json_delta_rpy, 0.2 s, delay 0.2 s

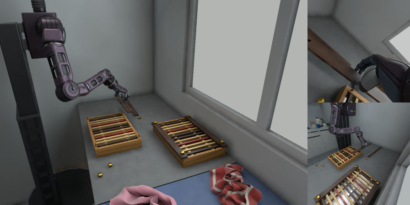R 403 -174 122, 0 0 -100, 99 -16 0, 26, tips 13 19 104, 20 57 106, 5 58 105, -8 33 50, -17 32 45. Base. Camera -52 -1330 614, 47 80 -38, 86 -51 -1

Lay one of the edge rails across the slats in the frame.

{"arm": {"position": {"x": -7.6, "y": -42.0, "z": -1.5}, "rotation": {"roll": -0.3, "pitch": -0.3, "yaw": 0.6}, "grip": 0.13}}
